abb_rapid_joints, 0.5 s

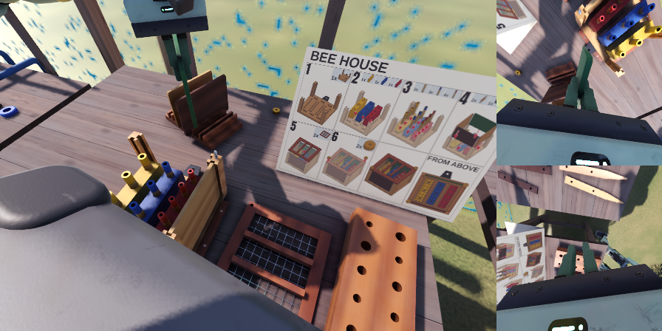R joints 161 64 -108 105 -67 105 101, 440 -366 302, 0 0 -100, -86 -51 0, 14. L joints 141 59 -91 103 105 -105 91, 476 333 265, 0 0 -100, -71 70 0, 7. Torso joints 382. Base. Head 29 52. Camera 189 36 478, 55 30 -78, 48 -88 0
T_ROB_R: MoveAbsJ [160.6,64.2,-107.8,105.4,-67.2,104.9,100.9], vmax, fine, tool0;
T_ROB_R: g_MoveTo 14.3;
T_ROB_L: MoveAbsJ [141.1,59.3,-91.2,103.0,105.5,-105.0,90.8], vmax, fine, tool0;
T_ROB_L: g_MoveTo 7.5;
Set_torso [382.4];
Set_base [0.0,0.0,0.0];
Set_head [28.7,51.5];

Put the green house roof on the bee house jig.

T_ROB_L: MoveAbsJ [144.2,61.3,-92.4,109.2,108.5,-104.7,116.8], vmax, fine, tool0;
T_ROB_L: g_MoveTo 0.4;
Set_base [-0.1,-0.2,0.0];
